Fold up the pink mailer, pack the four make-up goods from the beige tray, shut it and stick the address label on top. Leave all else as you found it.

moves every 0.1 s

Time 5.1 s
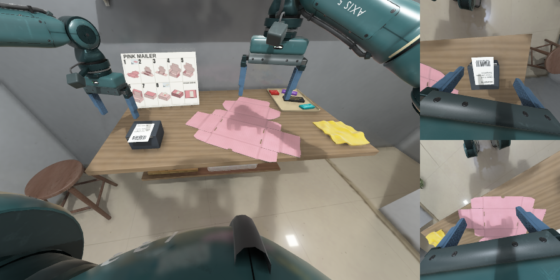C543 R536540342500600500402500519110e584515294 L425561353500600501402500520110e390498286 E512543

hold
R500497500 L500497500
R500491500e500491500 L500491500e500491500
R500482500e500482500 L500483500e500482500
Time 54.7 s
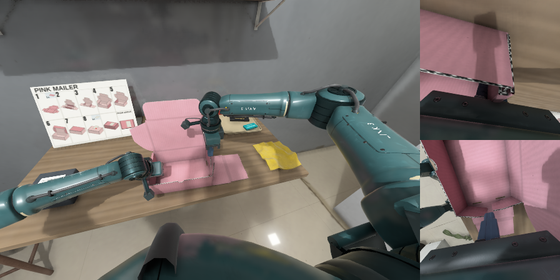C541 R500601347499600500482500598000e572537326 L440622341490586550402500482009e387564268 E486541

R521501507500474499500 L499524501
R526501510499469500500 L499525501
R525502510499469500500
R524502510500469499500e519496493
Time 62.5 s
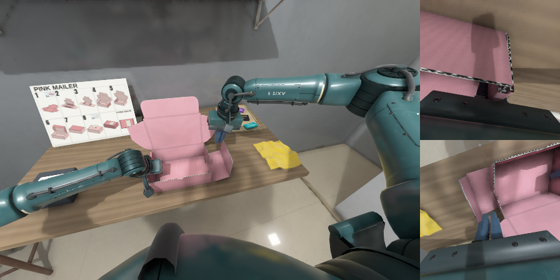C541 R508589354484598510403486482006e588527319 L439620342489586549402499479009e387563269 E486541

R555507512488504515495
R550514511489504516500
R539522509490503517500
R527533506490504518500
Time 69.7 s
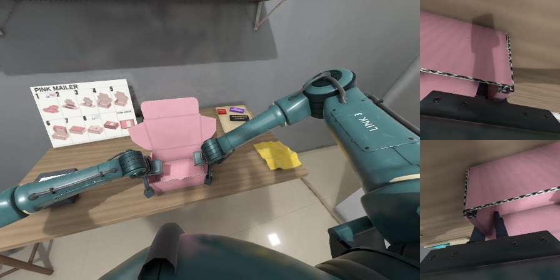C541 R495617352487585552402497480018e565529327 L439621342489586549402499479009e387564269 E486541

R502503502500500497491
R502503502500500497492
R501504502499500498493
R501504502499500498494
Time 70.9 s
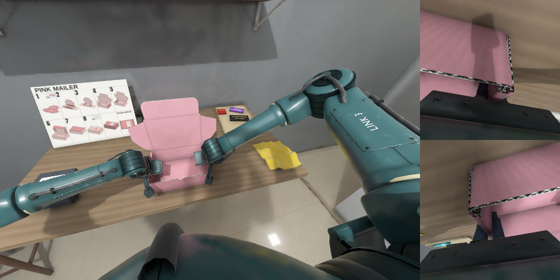C541 R496617353488584553402499480009e564530327 L439622342489586549402499479009e387564270 E486541

R499531500
R499528500
R499524500
R499521501
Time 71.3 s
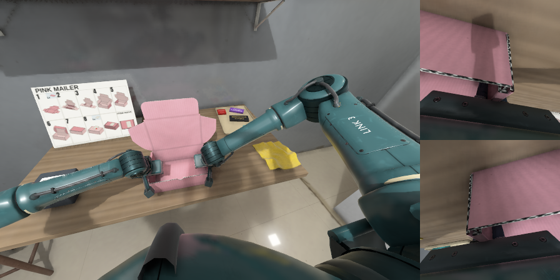C541 R496621353489585551402500480010e563532328 L439622342489586549402499479009e387564270 E486541

R499517501
R499513501
R499510501
R499508501
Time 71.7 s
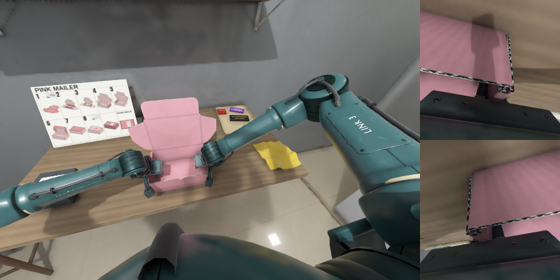C541 R496621352489586551402500480009e564532327 L439621342489586549402499479009e387564270 E486541

hold
hold
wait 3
R499515501501499501509
R499522501
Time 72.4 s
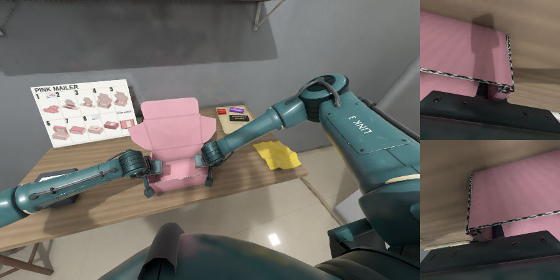C541 R496621352489586550402499480010e564532328 L439622342489586549402499479009e387564270 E486541

R499523501
hold
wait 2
R499518502
R499514502
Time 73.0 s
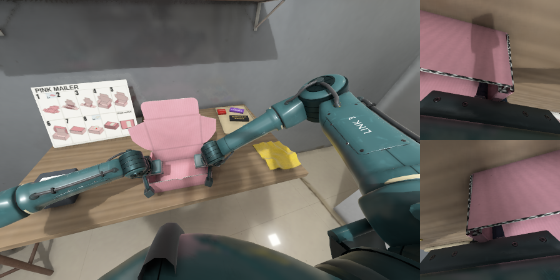C541 R496622352489586550402499480010e563532328 L439622342489586549402499479009e387564270 E486541

R499510502
R499507502
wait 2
R498507502
hold
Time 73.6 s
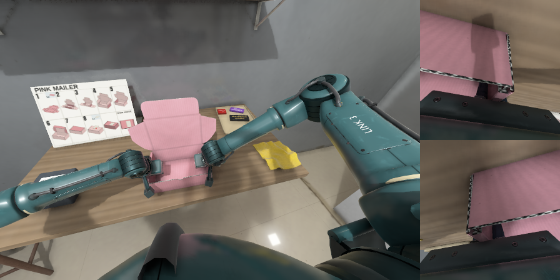C541 R496621352489586549402499480010e564532327 L439621342489586549402499479009e387564269 E486541

hold
R499503503503499501514 L499512500501500499514
R499498503503499501526 L499506501502500499527
R500495503 L498501501
R500489503500500500500 L497493501
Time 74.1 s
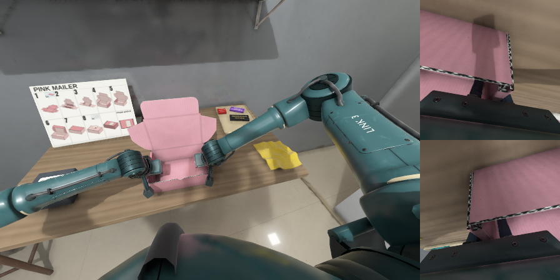C541 R496620352489586551402499479032e565531326 L439621341490586549402500479029e387564268 E486541

R501474500490500498500e510485496 L497477501494499499500
R504458498481501496500e514478494 L498461498484500497500e500476513
R510455496478505497500 L498456496479503496500e502471514
R518462495480510499506 L495459494481507495504e501473509
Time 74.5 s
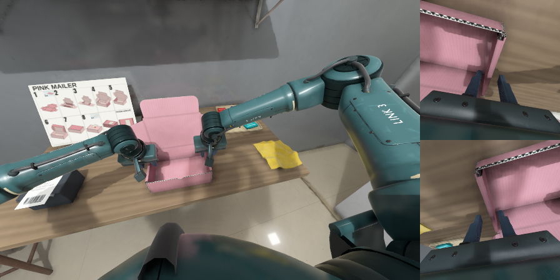C541 R498606351493594535402499481036e570522324 L438608341492593536402500479036e387554272 E486541

R536480493486520501500 L488466492486517494500
R553495493493530503511 L481470491491526493500
R563505492497536504500 L477474490495532493500
R565506493498537504505 L475477489497534493506
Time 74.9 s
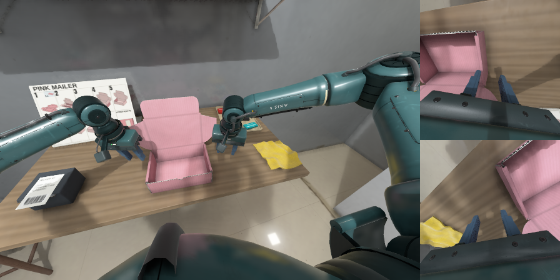C541 R519599348499598519403495522047e587521318 L431592336511598517401509514040e381548267 E486541

R565506493498537503500e547504472 L474479489497535492500
R565506492498538503505 L476480490497533492500
R565506491498538503500e547518463 L485488493499521495500
R565506491498537503504e545523459 L495496497500508499500
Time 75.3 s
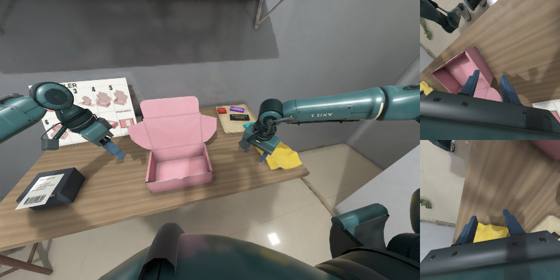C541 R547601345503599516430491571057e609525303 L422584332526596506418519554046e377546262 E486541

R565506492498537503500
R565506492498537502505
R564506492498537502500
R564506491498537503505
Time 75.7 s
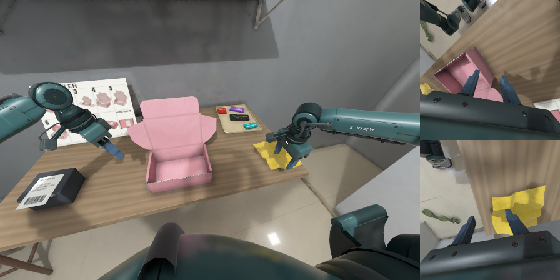C541 R574604341506599510478491597066e623534285 L422584332526596505419519555046e377546262 E486541

R565506491499537503500
R563506491499537503505
R564505491498538503500
R563505492498537503504e505513473
